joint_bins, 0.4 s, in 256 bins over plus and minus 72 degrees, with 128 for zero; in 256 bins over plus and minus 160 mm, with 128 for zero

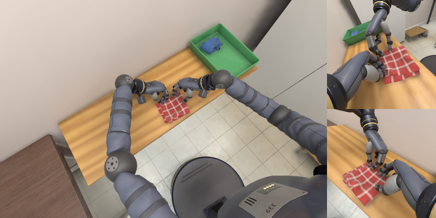R joints 34 21 -36 101 43 -71 28, 548 -22 38, -11 38 -92, 93 37 4, 28, tips 15 25 125, 24 68 125, 6 69 125, -10 41 66, -21 39 60. L joints 70 17 -76 45 118 -77 -60, 582 52 17, -35 -13 -93, -9 99 -10, 0, tips 16 -40 124, 21 -58 125, 5 -50 124, -9 -40 66, -21 -39 60. Torso joints 639. Base. Camera 303 191 751, 31 -16 -94, -48 -88 -1

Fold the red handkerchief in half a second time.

128 128 128 128 128 128 128 74 128 128 128 128 128 128 128 128 128 128 128 128 128 128 128 128 128 128 127 128 128 128 25 128 128 128 128 128 128 125 123 129 128 128 128 128 128 128 128 128 128 128
